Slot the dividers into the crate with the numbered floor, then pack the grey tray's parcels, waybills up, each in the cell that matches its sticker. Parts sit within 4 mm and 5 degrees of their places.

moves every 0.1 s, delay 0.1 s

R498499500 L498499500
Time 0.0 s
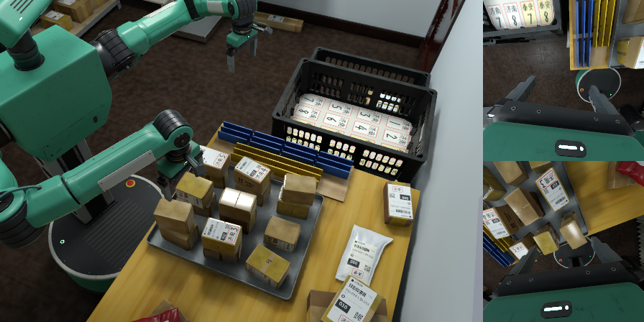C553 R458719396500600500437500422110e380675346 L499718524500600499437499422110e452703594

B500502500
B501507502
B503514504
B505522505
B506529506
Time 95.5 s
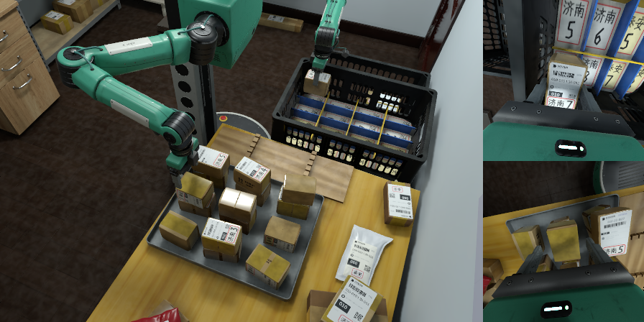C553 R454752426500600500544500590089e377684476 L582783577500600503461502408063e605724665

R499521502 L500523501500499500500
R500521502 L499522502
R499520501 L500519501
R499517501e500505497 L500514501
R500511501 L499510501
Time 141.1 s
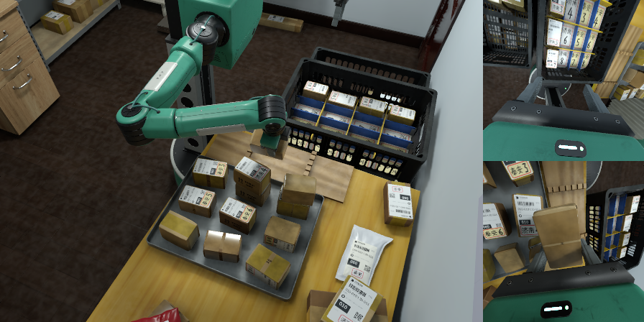C553 R526732444514594532534465587063e427697432 L589716579487595471463468413085e602691683

R534493552507501497500 L473499441487500505500e516507459
R534494552507501497500 L474499440487500505500e513506457
R534494552507501497500e540507491 L474499440487500505500
R534494551508501497500 L474499441487500505500
R533493552508501497500 L474498441486500505500
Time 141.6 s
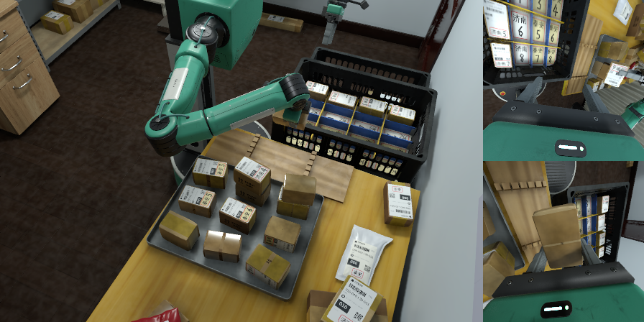C553 R545729473519588544533452581063e447702426 L575716545478584450467446423085e610694659

R530499548508501497500 L476503446487500505500
R526503540508501496500 L479506454487500505500
R519507529507501496500 L484509467488500504500
R510509517506501497500 L491511483491500503500
R504508509505501498500 L496509494494500502500
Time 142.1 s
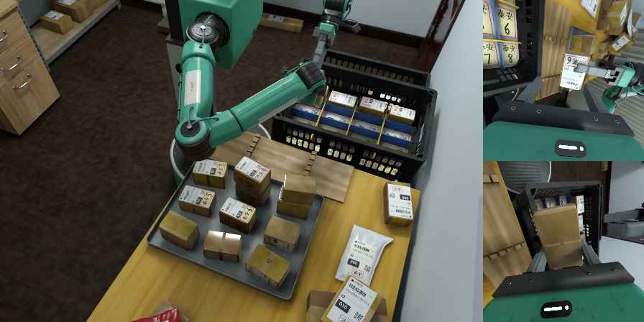C553 R561729495524579556531439573063e465705425 L563718518471568433473427438085e612703639

R501504504 L498504499
hold
hold
hold
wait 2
L500500503
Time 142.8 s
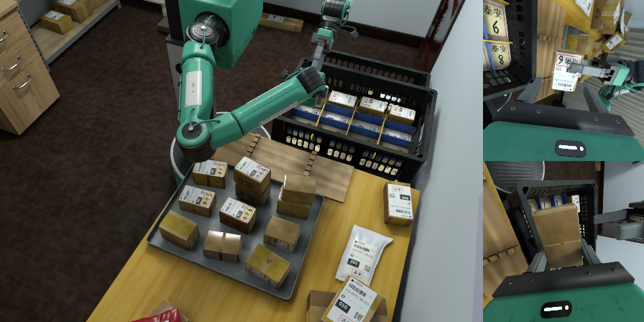C553 R562732497526576559530435570063e465707425 L562720516469564429475423441085e611708639

hold
L500499503
hold
hold
L497503495
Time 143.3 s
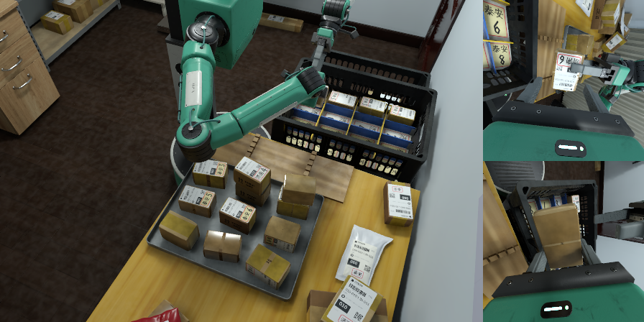C553 R562732497526576559530435570063e465707425 L563721517469564429475423441085e611708639

L494506489500499501500
L493509485
L492511484499499500500
L492512484e498505483
L493512486e498504485
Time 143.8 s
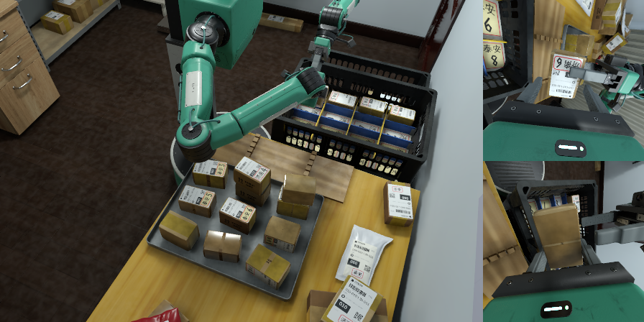C553 R562732497526576559530435570063e465707425 L560726509470563429476423441085e611710633

L495510490
L496507493
L497503497
L498500500
hold
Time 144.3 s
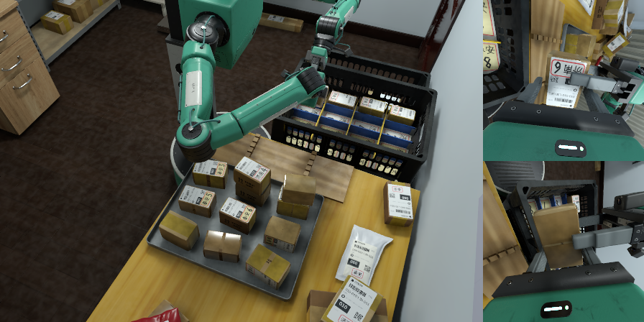C553 R562732497526576559530435570063e465707425 L558730504470563429476423441085e610712627

hold
L500499501500500500496
hold
L499499501500500500496
hold
L499499502500500500496
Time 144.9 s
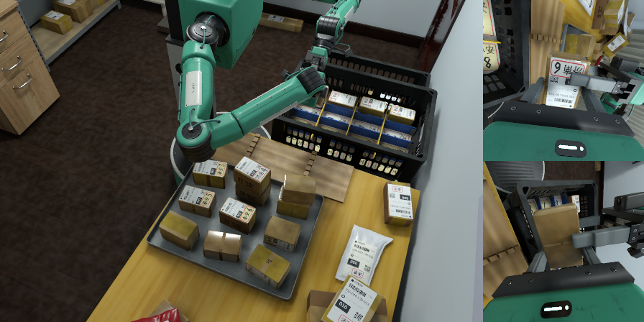C553 R562732497526576559530435570063e465707425 L558730504470563429476423441077e610712627

hold
L500499502500500500496
hold
L500499501499500500496
hold
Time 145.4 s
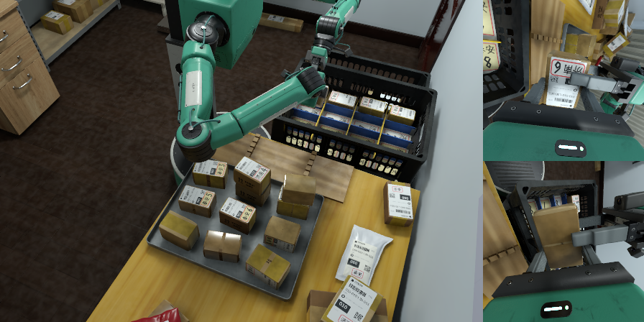C553 R562732497526576559530435570064e465707425 L558730504470564429476423441071e610712627

hold
hold
R499499502500499500522 L499499501
hold
hold
hold
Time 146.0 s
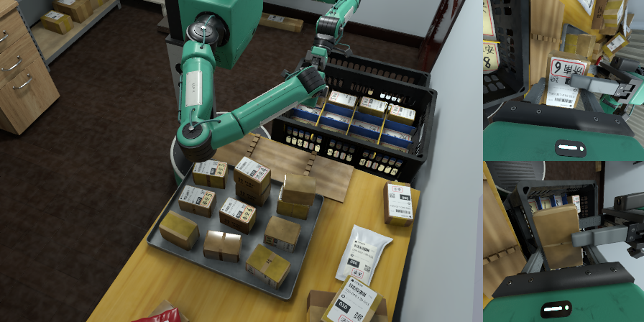C553 R562732497526577559530436571086e465707425 L558730504470563428476422442070e610712627

R498495498
R496489493
R494480488 L500496502500502498500
R492472483498501501500 L501492504500505494500
R484475476494502504500 L503492506500509489500
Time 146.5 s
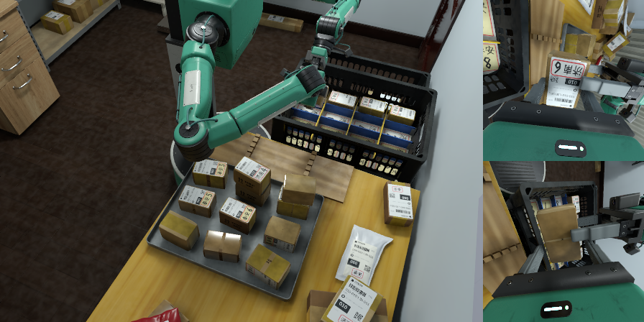C553 R560725493525577559530436571086e462704425 L558729504470564429473423442070e610710627

R473486468487504508500 L507497510499514484500
R464499462484504510500 L511505513499518480500
R459510460486503509500 L514512516499520478500
R457517458488503507500 L516517516500521477500
R457519458489503506500 L516519516500523478500
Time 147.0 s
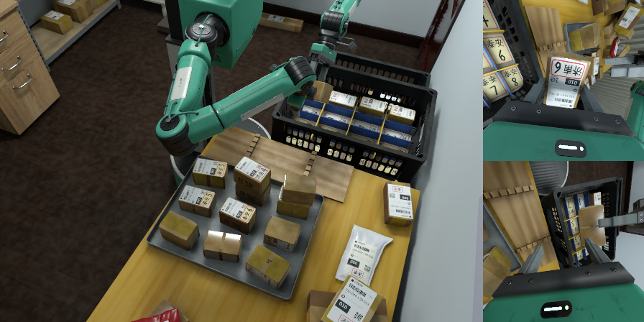C553 R545722475518590540542456580086e450700426 L563731509472572436437436456070e611706629

R457519458489503506500 L516519516500524479500
R457518459489503506500 L516520516501524479500
R458518459489503506500 L516520516501525479500e501495506
R459519459488503506500 L516519516501526480500
R463520464488503506500 L516518516502526482500
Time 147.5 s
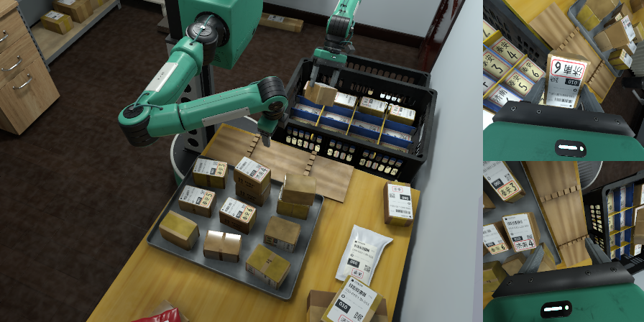C553 R521733451509597520550478584086e425697433 L572742517478583448405470493070e611705634

R469521471489503505500 L517519516502527482500
R479519479491502504500 L517519515502528483500
R489515489493502503500 L516519516503528484500
R495510496495501502500 L516519516503528485500
R498504500 L517519516503528486500e500498502
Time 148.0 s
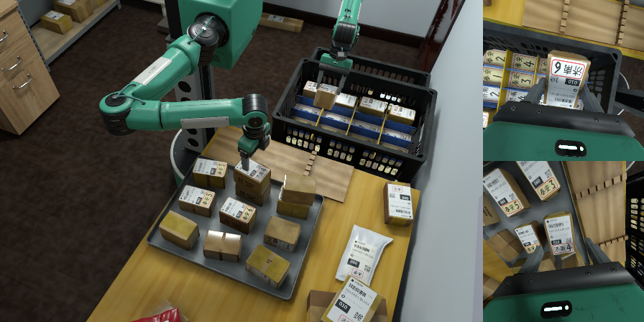C553 R507744436501600502555498583086e413693438 L581754526483591462410501544070e612705637

R499500501e502504498 L516518516503529486500e500497500
L516518516504530487500e500499500
L516519516505530489500
L516518516505530490500
L516518516505530490500
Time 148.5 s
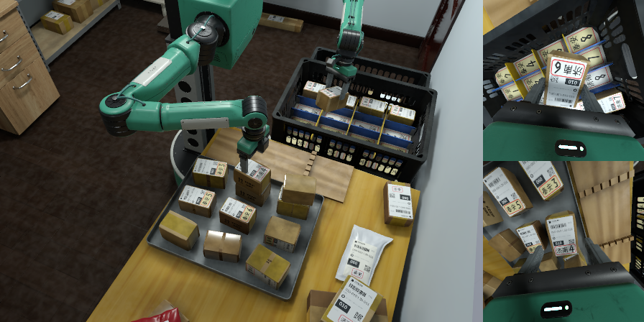C553 R506746436500600500556500583086e413694438 L591765534489597477450515585070e612705638

L516518516505530491500e500498498
L516518516505530492500
L516519516506530493500
L514521515506528495500
L511521511506525496500
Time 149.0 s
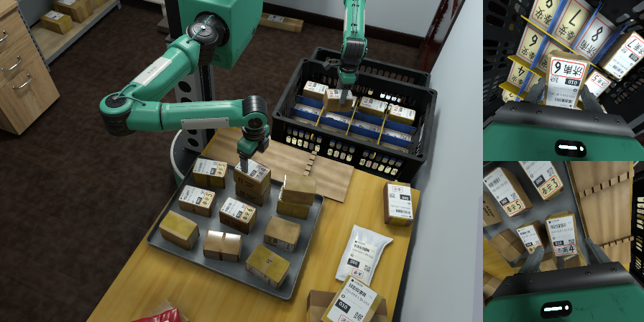C553 R506746436500600500556500583086e413694438 L600776542495600491507509599070e612705638

L507519508504519497500
L504515505503512498500
L501511503502507498500
hold
hold
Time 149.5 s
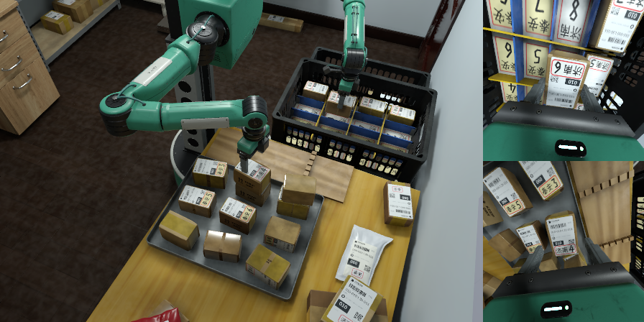C553 R506746436500600500556500583086e413694438 L604786546499600500539500592070e611708635

hold
hold
R499508502500501500500 L499506500
R498518502 L499514499499500501500e499507495
R499523501 L499520499
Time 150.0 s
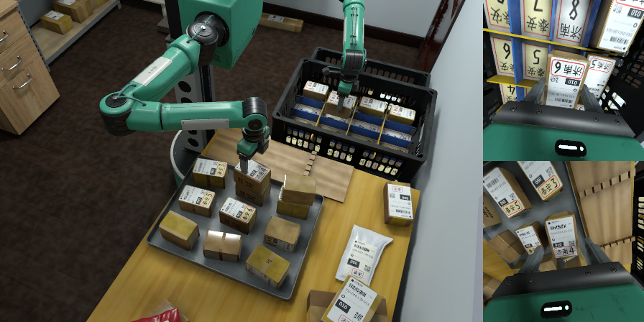C553 R506750436500600500556500583086e413693439 L604789545499600500539501592070e611710635

R499525501 L500522500
R499521502 L499520501
R499515501 L499516501
R499508501 L499513501
L500510501
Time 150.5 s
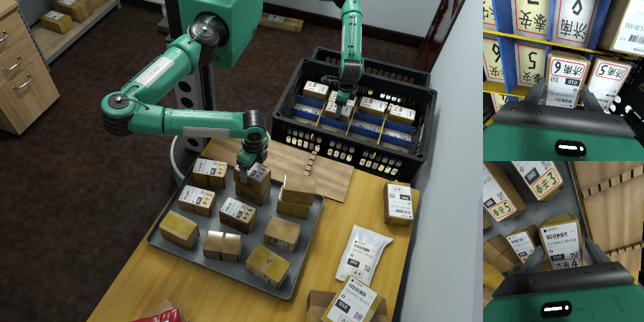C553 R506760436500600500556500583086e413693438 L604799545499600499539501592070e610715634

L500505501
hold
R500499501
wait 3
R499499502500500500496 L499500501500500500510
L499500501500500500504
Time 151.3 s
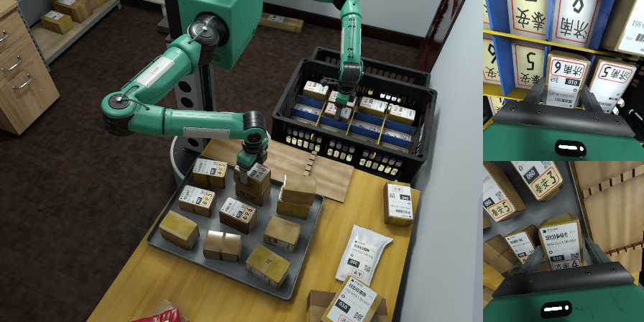C553 R506761436500600500556500583086e414693438 L604802545499600499539501592070e610717633

R499499501500500500496
hold
R500498501499500500496
hold
R500499501500500500496
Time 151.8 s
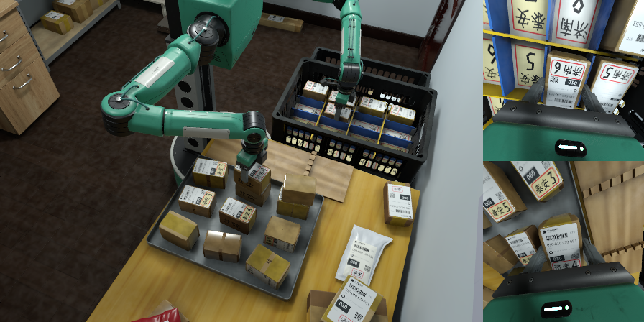C553 R506761436500600500556500583073e414693438 L604802545499600499539501592074e610717633

hold
R499499501500500500496
hold
R499494501 L500494501
R500486501 L500485501
